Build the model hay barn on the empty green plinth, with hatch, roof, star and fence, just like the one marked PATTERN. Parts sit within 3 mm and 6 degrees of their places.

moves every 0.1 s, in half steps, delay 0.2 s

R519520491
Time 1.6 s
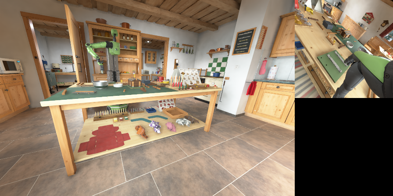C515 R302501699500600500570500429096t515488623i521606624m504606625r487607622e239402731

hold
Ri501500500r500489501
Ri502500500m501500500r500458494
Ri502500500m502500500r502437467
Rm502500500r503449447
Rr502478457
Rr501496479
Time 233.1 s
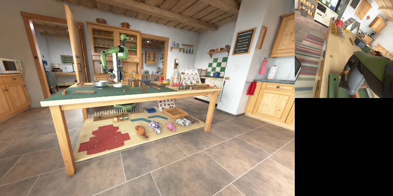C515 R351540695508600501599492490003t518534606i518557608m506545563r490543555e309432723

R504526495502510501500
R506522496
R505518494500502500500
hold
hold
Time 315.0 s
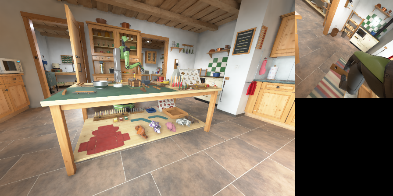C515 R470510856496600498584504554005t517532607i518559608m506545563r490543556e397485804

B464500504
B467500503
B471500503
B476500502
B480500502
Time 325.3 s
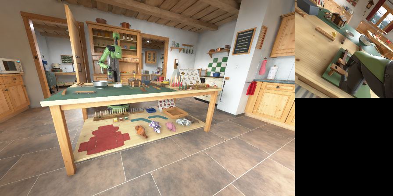C515 R342539694500600502538501407005t518532607i518559608m506545563r490543556e276470753

R500506489
R500508489502500501500
R500510489
R500508489
hold
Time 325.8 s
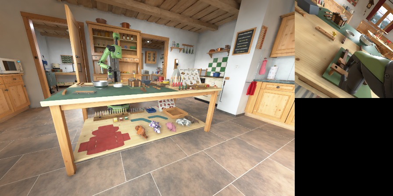C515 R342541694500600502538502407005t518532607i518559608m506545563r490543556e277471753

hold
hold
R500502491
hold
R498502490
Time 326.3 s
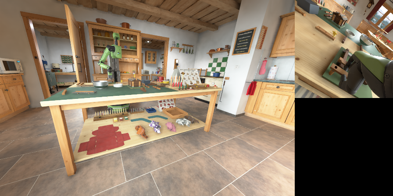C515 R342541694500600502538502407004t518533606i518559608m506545563r490543556e277471753

R498502490
hold
hold
hold
hold
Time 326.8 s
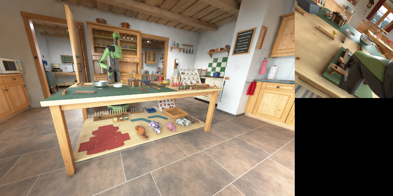C515 R342541694500600502538502407004t518533606i518559608m506545563r490543556e277471754

hold
hold
hold
hold
R500500489
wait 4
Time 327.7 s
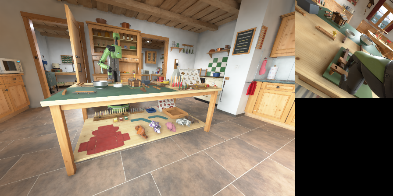C515 R342541694500600502538502407004t518533606i518559608m506545563r490543556e277471754

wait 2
R500506489
R500510489
R500514489
R498514490
hold
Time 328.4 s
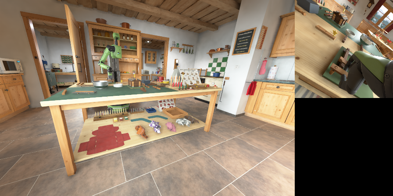C515 R342543694500600502538502407004t518533606i518559608m506545563r490543556e277472754

R498504490
hold
hold
hold
hold
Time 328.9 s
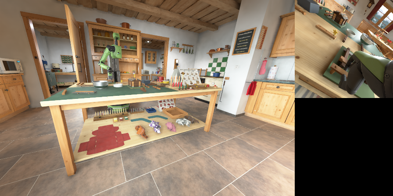C515 R342544694500600502538502408005t518533606i518559608m506545563r490543556e278472754

hold
Rt500503499i501496498
Rt500501500i500499500
Rt500498500i500501500
Rt500497500i500503500
Rt500495501i499504500
Rt499493500i499508500m500499503r500499502
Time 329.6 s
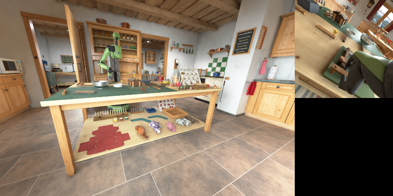C515 R342544694500600503538502408006t518531607i518560608m506545563r490543556e278472754

Rt499496500m500500506r500498506
Rm500500506r500497507
Rm500500506r500498506
Rm500499505r500499504
R500496491m500499504
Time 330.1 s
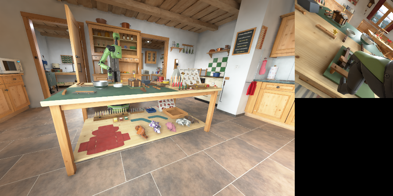C515 R342544694500600503538502408016t517525607i517569608m506544569r490541562e278472754

R500484491r500500502
R498468490497500501500m500500501
R499454488
R500450489497500501500
R502458490
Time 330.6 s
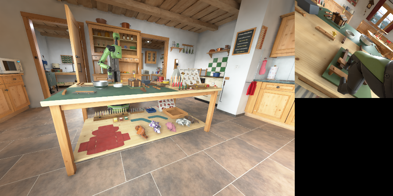C515 R342538694500600501538501408016t517525607i517569608m506543574r490540566e275470752

R501474492
R500488489500500500500
hold
hold
hold
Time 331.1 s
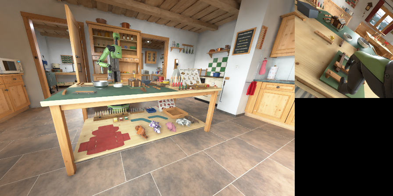C515 R342532694500600500538500408016t517525607i517569608m506543574r490540566e272468751

hold
R501500487
R502500486
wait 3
Rt500499501i500501502m500500501
Rt501494508i500508510m499501512
Rt500481516i501522516m498514535
Rt500470515i505531513m499537546
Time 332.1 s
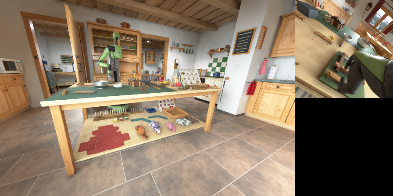C515 R342532694500600500538500407017t517525607i517570610m506543575r490540566e272468751

Rt498470508i505524506m501557537
Rt499482501i505511501m502543517
Rt498492499i503505499m501527502
Rm500512499
Rm500507499
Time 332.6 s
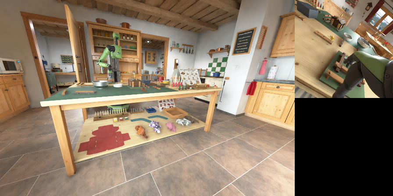C515 R342532694500600500538500407096t516490624i522603625m506597626r490540566e273468751

R502498481500500500500t500509501i500491501m500490500
R503496469497502501500t500514501i500488501m500488500
R504494451497506503500t500515501i500488500m500488500
R508490433496510505500t500512500i500490500m500488500
R515484417493512506500t500513500i500488500m500488500
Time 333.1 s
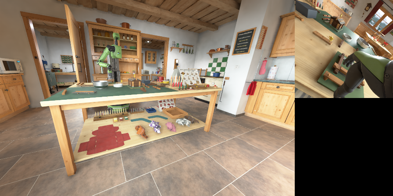C515 R342531691500600499537499407081t515499624i523595626m506595625r490540566e273468750

R517478403492514507500t500506500i500489500m500489500
R517472398492518507500t500505500i500496500m500495500
R517466398491518505500t499500500m500499500
R516462400491520505500t500505500i500498500m500498500r500500499
R516458402492520503500t500502500m500499500r500501500
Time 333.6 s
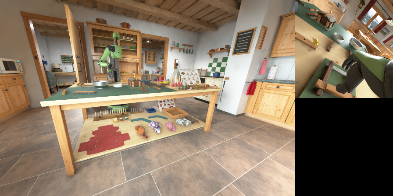C515 R346525667494600493524494403055t515512624i523582626m506581626r490540566e286471735

R514452405494522504500t500503500i500498500m500497500r500500499
R514450410494522504500t500500499i500499500m500499500r500500501
R513444412495522502500t500499500
R514442414496524500500t500499500m500501500
R513438418496524500500
